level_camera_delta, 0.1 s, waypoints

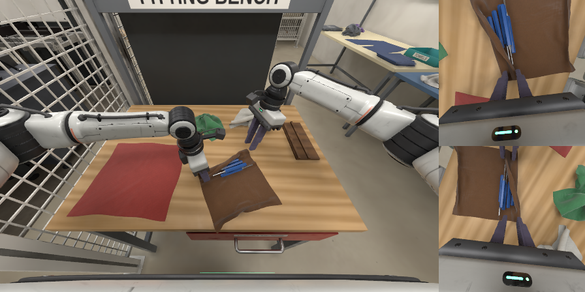R 121 420 381, -20 98 -7, -34 0 94, 27. L -53 478 278, 13 99 4, 33 0 -94, 24. Base. Head 0 49. Camera 1368, 0 75 66, 100 0 0

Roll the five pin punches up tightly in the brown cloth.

R500500499 L499506500500500500500 B500500500 E500496
